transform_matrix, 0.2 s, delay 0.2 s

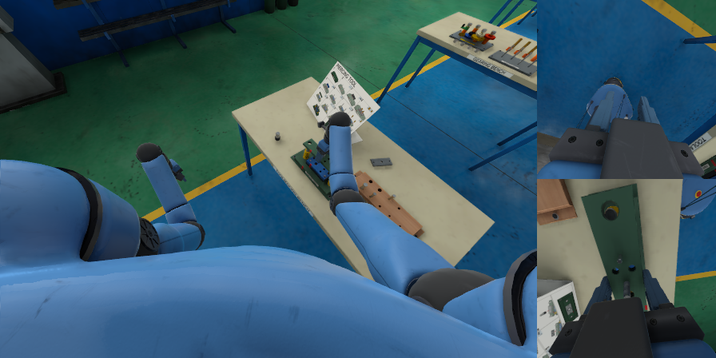R 637 -170 159, 0 0 -100, -68 73 0, 56. L 395 478 144, 0 0 -100, 85 -52 0, 44. Base. Camera 97 10 875, 46 8 -88, 16 -99 0
right matrix: -0.730 -0.683 -0.001 0.637 -0.683 0.730 0.001 -0.170 0.000 0.002 -1.000 0.159; gripper: 0.056
left matrix: 0.519 0.855 -0.001 0.395 0.855 -0.519 -0.001 0.478 -0.001 -0.001 -1.000 0.144; gripper: 0.044
base: 0.000 0.000 0.000

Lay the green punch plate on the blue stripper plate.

right matrix: -0.736 -0.677 -0.001 0.639 -0.677 0.736 0.001 -0.175 0.000 0.002 -1.000 0.143; gripper: 0.045
left matrix: 0.521 0.854 0.000 0.393 0.854 -0.521 -0.001 0.478 -0.001 0.000 -1.000 0.144
